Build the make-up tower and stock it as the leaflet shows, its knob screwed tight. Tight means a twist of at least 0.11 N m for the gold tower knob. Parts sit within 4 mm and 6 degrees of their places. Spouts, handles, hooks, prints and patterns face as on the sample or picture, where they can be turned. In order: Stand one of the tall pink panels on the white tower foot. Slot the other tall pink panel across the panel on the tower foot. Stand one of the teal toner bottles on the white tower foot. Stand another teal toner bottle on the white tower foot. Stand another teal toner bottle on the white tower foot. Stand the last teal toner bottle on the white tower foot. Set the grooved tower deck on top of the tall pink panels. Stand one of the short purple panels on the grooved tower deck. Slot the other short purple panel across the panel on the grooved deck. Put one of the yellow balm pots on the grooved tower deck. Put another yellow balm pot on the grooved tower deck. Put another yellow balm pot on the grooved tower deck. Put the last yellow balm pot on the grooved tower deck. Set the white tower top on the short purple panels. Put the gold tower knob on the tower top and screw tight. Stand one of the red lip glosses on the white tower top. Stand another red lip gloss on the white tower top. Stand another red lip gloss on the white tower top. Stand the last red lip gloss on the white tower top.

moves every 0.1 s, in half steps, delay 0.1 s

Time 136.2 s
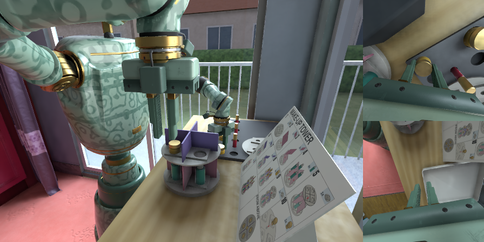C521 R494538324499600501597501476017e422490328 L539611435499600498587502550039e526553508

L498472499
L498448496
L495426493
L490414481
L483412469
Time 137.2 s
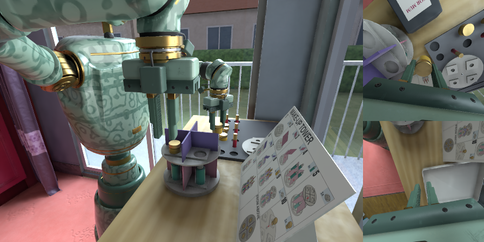C521 R494538324499600501597501476017e422490328 L531575420499600499587501550039e532529491

L463442428e485456422
L462444430500500500500e480454426
L460446429
L459454423
L458472421
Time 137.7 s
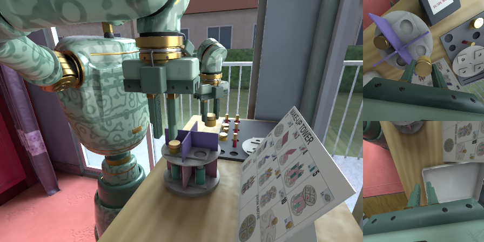C521 R494538324499600501597501476017e422490328 L520559400499600500587501550039e526517469

L461512427
L468552440
L480580463
L491588483
L499570495
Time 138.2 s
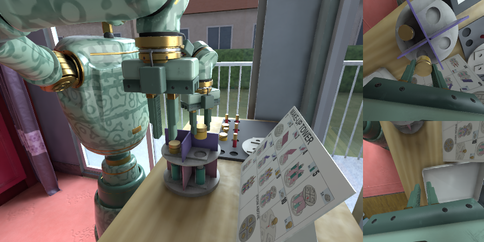C521 R494538324499600501597501476017e422490328 L512566384499600501587501550039e517521456

L500546500
L499524502
hold
hold
hold
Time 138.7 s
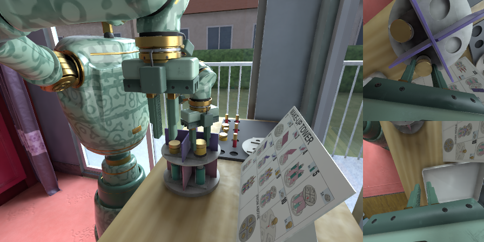C521 R494538324499600501597501476017e422490328 L512577383499600500587501550039e516528456

L499506502
L499510502
L499512502
L500512500
L500514500
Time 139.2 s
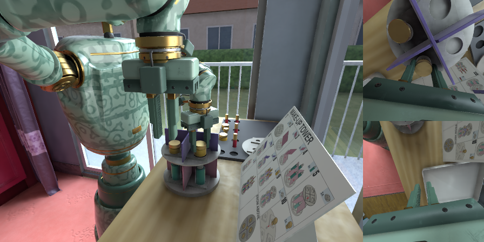C521 R494538324499600501597501476017e422490328 L512579383499600500587501550039e516530456

L499514502e497512501
hold
hold
hold
L500504500500500500509
hold
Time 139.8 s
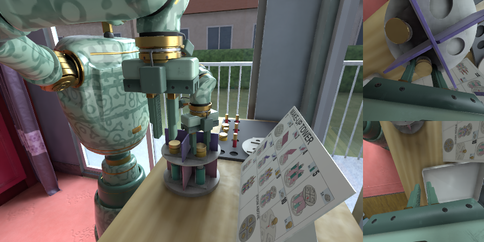C521 R494538324499600501597501476017e422490328 L512581384499600499587501550039e516531457

hold
hold
L499492502
L499480502
L501458503
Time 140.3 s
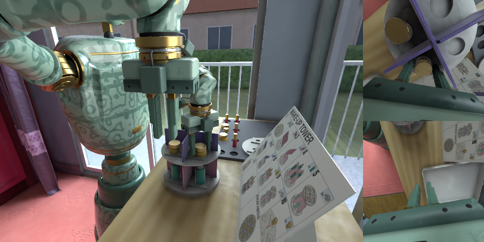C521 R494538324499600501597501476017e422490328 L512579384499600499587501550048e516530457

L502436504
L505420515500500500504
L512416535
L523438557
L534478577
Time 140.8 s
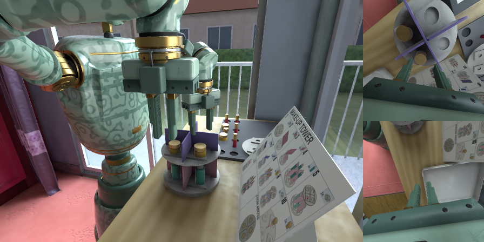C521 R493538324499600501597501476017e422490328 L514560389500600499587501550052e522517463

L539514589
L539538589e539530585
L536550585e530542584
L536556585
L534558584
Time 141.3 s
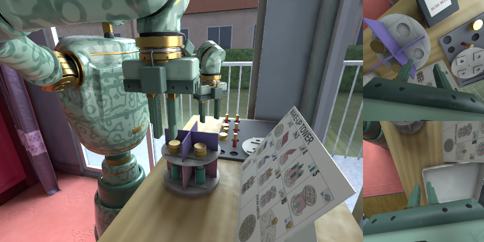C521 R494538324499600501597501476017e422490328 L524565410499600499587501550052e531523482

L533556583
L534556582
L535556583e496540579
L535556583e491540580
L534556582e487532575
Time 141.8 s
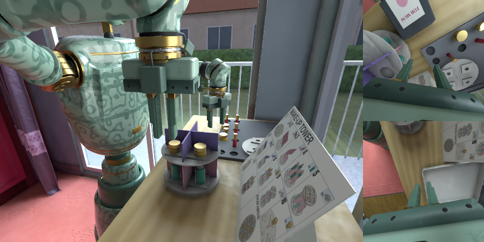C521 R494538324499600501597501476017e422490328 L534580432499600499587501550052e533535506

L535554580e483528573
L535554580
L535556580
L533554579
L527544566
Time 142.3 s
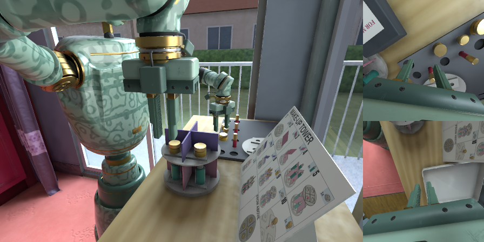C521 R494538324499600501597501476017e422490328 L544595454499600499587502550052e527543526

L518530545
L511516525
L504508509
hold
hold
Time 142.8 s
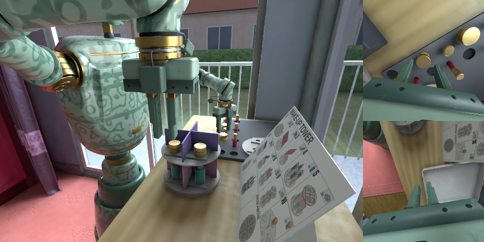C521 R494538324499600501597501476017e422490328 L549602465499600498587502550052e524545535

hold
hold
hold
L498502499
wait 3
L500510500
L500520500
L497530501
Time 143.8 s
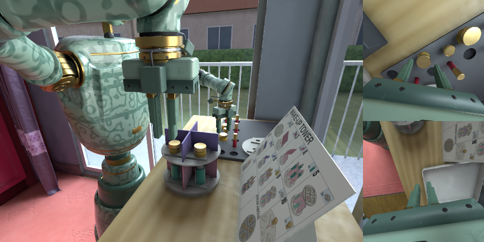C521 R494538324499600501597501476017e422490328 L549603465499600498587502550052e524546534

L497538501
L500534500
L500524500
L500512500
hold
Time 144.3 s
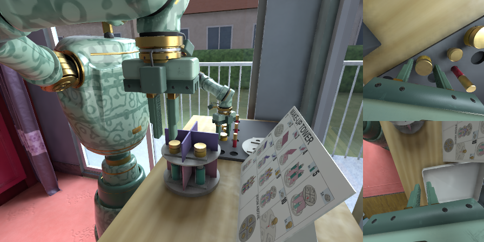C521 R494538324499600501597501476017e422490328 L549611465499600498586502550052e522549533

hold
L499502502501500498485
hold
hold
hold
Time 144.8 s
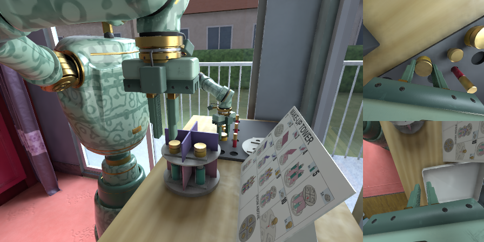C521 R494538324499600501597501476017e422490328 L549611465500600499586501550040e522549533

L498500499500500500497
L498488499
L500470500
L498446499
L492428493
L480420479
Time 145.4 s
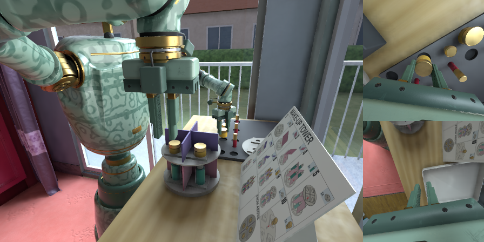C521 R494538324499600501597501476017e422490328 L548600464500600499587501550039e524544534

L469418466
L456428452499500502500
L446440441
L442444437
L442446437
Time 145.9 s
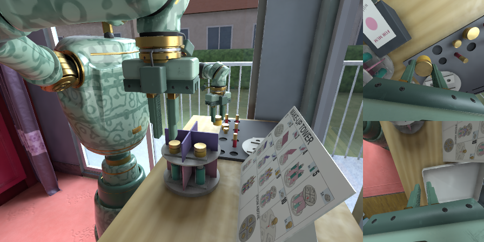C521 R494538324499600501597501476017e422490328 L537582453500600499587501550039e529536528

L441446438
L439446437e516458428
L442448437e512456424
L442448437e507450423
L440448436e501448422
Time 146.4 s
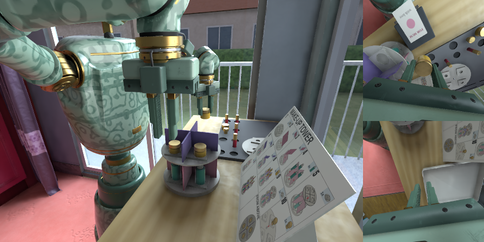C521 R494538324499600501597501476017e422490328 L519565434500600500587500550039e535522505

L440450436e495448421
L437462434e489456420
L435480433e482466416
L441516438e482500427
L453554450e483536442
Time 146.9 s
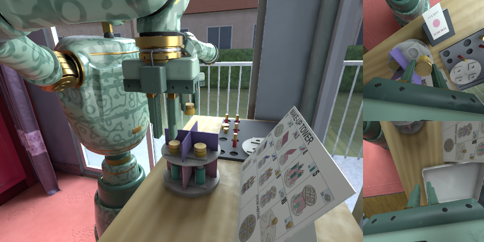C521 R493538324499600501597501476017e422490328 L502558416500600501587500550039e531514482

L471580467e488558465
L487588486e490566485
L495572497e494554499
L497546501e496534502
L499524502
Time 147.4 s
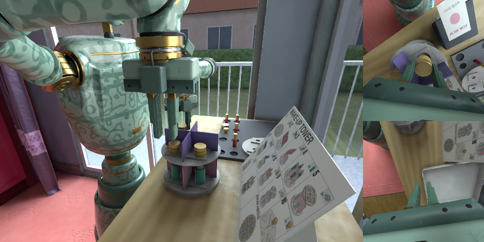C521 R494538324499600501597501476017e422490328 L498576411499600500587500550039e528529477

hold
L500502500
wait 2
L499506502
L499510502
L500514500
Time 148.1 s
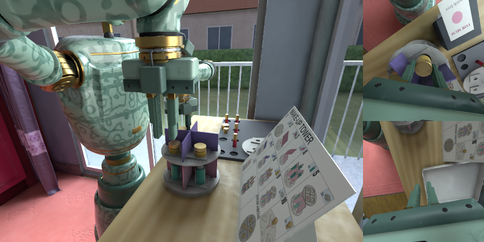C521 R494538324499600501597501476017e422490328 L498578411499600500587500550039e528530477

L500514500
L499514502
L499514502
hold
hold
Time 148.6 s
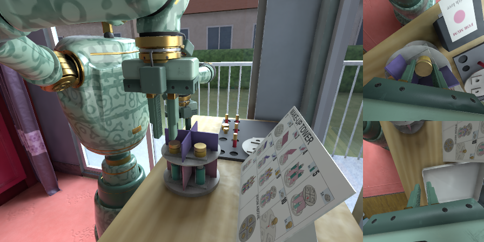C521 R494538324499600501597501476017e422490328 L498581411499600500587500550039e528532478

L498504499500500500509
hold
L500500500
L500486500
L501468503
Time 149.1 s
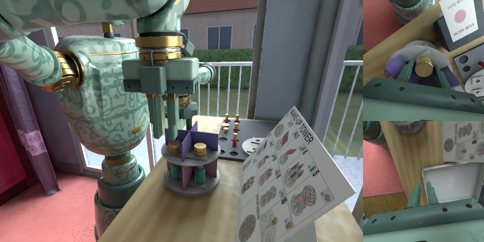C521 R494538324499600501597501476017e422490328 L498581411499600500587500550048e528532478

L503442506
L508426514500500500504e511438509
L525434540e518448538
L545456565e524466571
L554494579e521496588
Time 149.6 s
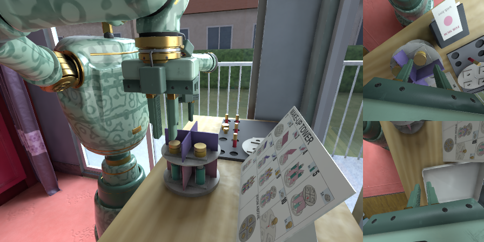C521 R493538324499600501597501476017e422490328 L502565417500600500587500550052e532519486

L558526584e515522594
L558542584e508534599
L556546583e500536597
L556546583e492534594
L555546585e486532593
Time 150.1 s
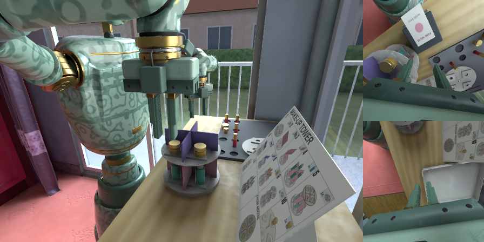C521 R494538324499600501597501476017e422490328 L516571437499600499587501550052e534527508

L556546583
L557546581
L556546583
L554546582
L555544580
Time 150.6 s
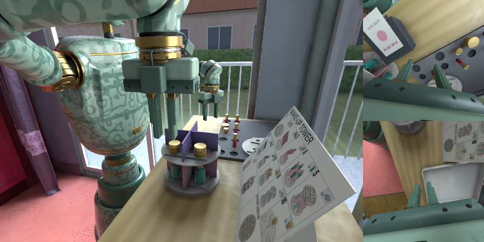C521 R494538324499600501597501476017e422490328 L532583460499600499587502550052e528535533

L557544581
L556546583
L556546583
L555544580
L549540575
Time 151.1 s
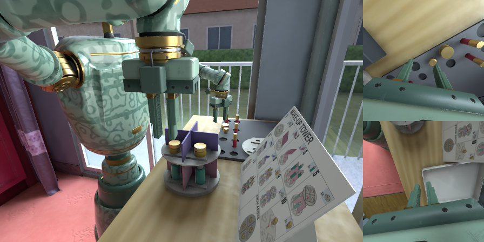C521 R494538324499600501597501476017e422490328 L550597484499600498586502550052e517537551

L539530557
L524520535
L512510516501500498500
L501504505
hold
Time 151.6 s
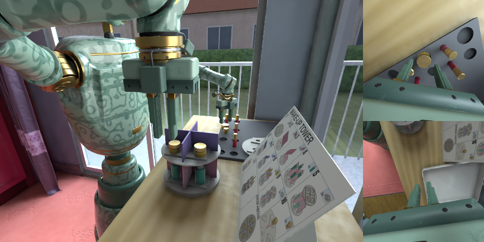C521 R494538324499600501597501476017e422490328 L558602495499600498586502550052e515537554

hold
L498510499
L498520499
L500532500
L500538500
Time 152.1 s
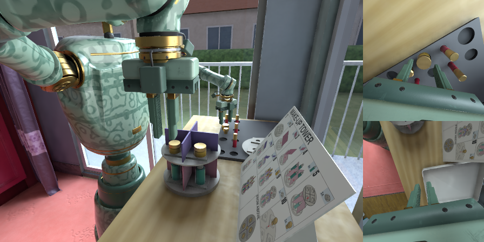C521 R494538324499600501597501476017e422490328 L558604495499600498586501550052e515538554

L500534500
L500524500
hold
L497504501
hold
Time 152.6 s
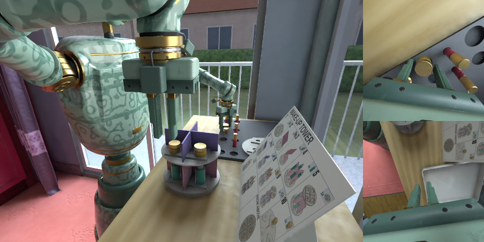C521 R494538324499600501597501476017e422490328 L558611495499600498586501550052e515540553

L499502502500500500485
L500502500
hold
L498502499500500500497
L500494500
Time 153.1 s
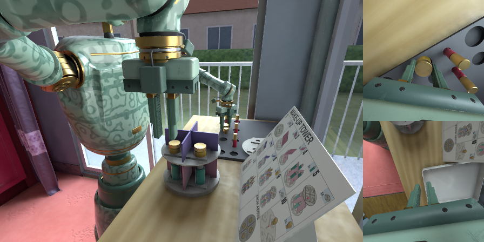C521 R494538324499600501597501476017e422490328 L558611495499600498586501550039e515540553

L500480500
L498456496
L496430491
L487422474
L477428448
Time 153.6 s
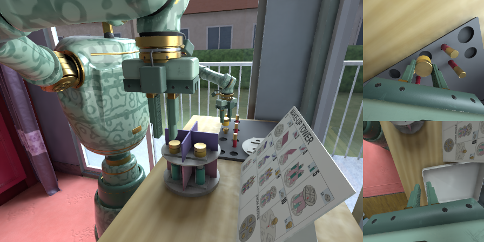C521 R494538324499600501597501476017e422490328 L557599494500600498586501550039e515537554

L469444425
L463464412
L461474408
L460476405
L460478405
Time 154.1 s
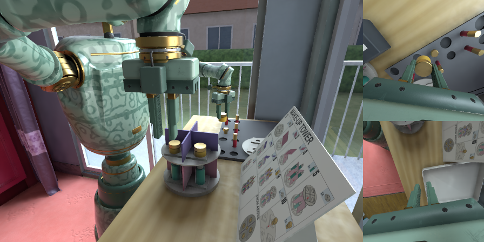C521 R494538324499600501597501476017e422490328 L546586469499600499587501550039e525536539

L460478405
L460476405
L460476405
L461478408e519488411
L459476407e513488408
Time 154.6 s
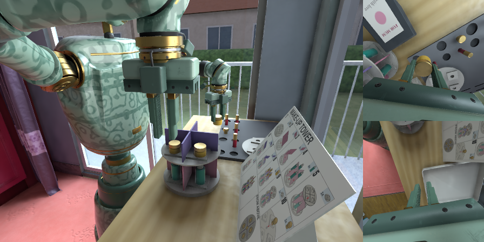C521 R494538324499600501597501476017e422490328 L536579446499600500587501550039e532534521

L460476405
L460476405
L460476405
L460476405
L463488412e482488411
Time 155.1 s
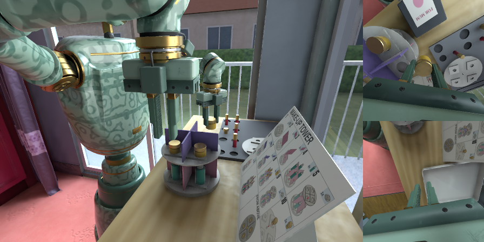C521 R494538324499600501597501476017e422490328 L524572417499600501587500550039e532527489

L465506420e476504422
L476522442
L489534475
L498532496
hold
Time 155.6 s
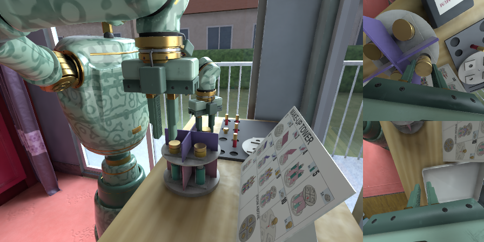C521 R494538324499600501597501476017e422490328 L518576404499600501587500550039e528530476

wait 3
L499502502
hold
L499502502
hold
hold
L499506502
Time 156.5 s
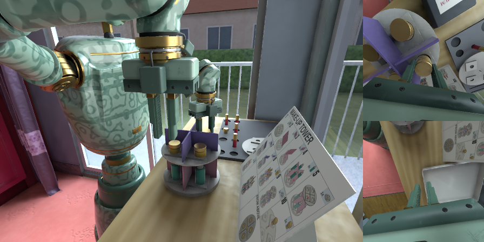C521 R494538324499600501597501476017e422490328 L519577404499600500587501550039e528531477

L499510502
L499514502
L499514502
L499514502
L499514502
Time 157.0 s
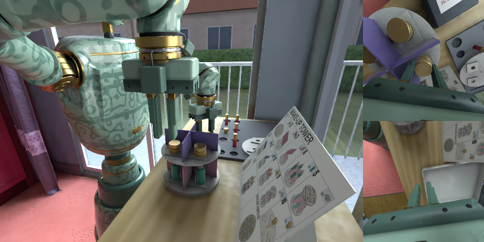C521 R494538324499600501597501476017e422490328 L519580405499600500587501550039e528533477

hold
hold
L500504500500500500509
hold
hold
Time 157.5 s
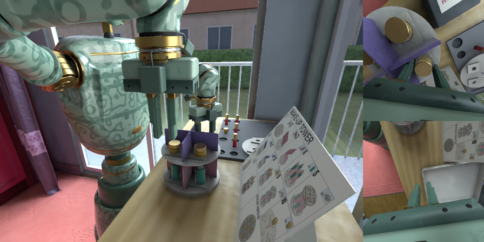C521 R494538324499600501597501476017e422490328 L519581405499600500587501550048e527534477

hold
L499498502
L499486502
L501470503500502500500
L510448506500512500500
L525436512500522500515
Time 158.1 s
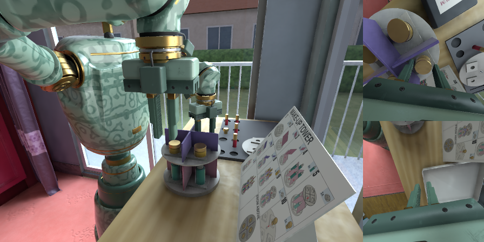C521 R494538324499600501597501476017e422490328 L519578405499600500587501549048e528531477

L553464528500530500500e511488525
L580504541500534500500e510522538
L591532546500536500500e507538541
L591544546500538500500e502540536
L587546545501536498500e497540529
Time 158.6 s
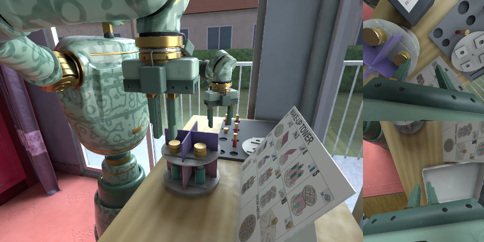C521 R494538324499600501597501476017e422490328 L538573414499600499598501519063e531534487

L589546546501536498500
L590546545501538498500
L590546545499536497500
L588548544498536499500
L583554543499536497500
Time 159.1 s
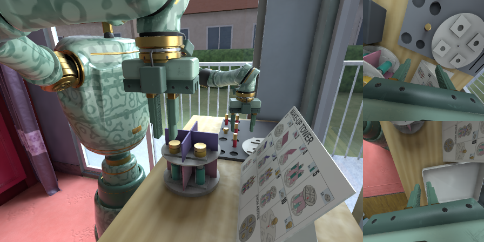C521 R494538324499600501597501476017e422490328 L563585426499600498599501483063e529542490

L568570534499536497500
L551580524499534497500
L527568513501526498500
L510548503501518498500
L503526499
